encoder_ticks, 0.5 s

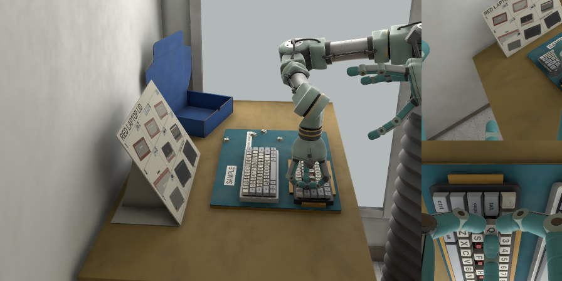R joints 78 45 -94 115 -134 99 -77, 433 -203 47, 0 1 -100, 47 -88 0, 14, tips 0 -16 132, 12 7 133, -13 7 132. L joints 95 47 -71 138 -147 71 -46, 483 42 402, 68 -63 -37, -67 -74 5, 142, tips 0 82 147, 71 -41 147, -71 -41 147. Torso joints 385. Camera 1205 839 802, -38 -82 -43, -90 43 -2
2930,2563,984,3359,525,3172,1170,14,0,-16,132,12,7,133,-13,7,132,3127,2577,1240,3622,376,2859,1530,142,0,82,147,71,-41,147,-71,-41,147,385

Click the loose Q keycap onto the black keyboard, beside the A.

2922,2560,983,3353,520,3167,1177,0,0,-11,130,6,2,128,-7,3,128,3127,2577,1240,3622,376,2859,1530,142,0,82,147,71,-41,147,-71,-41,147,385
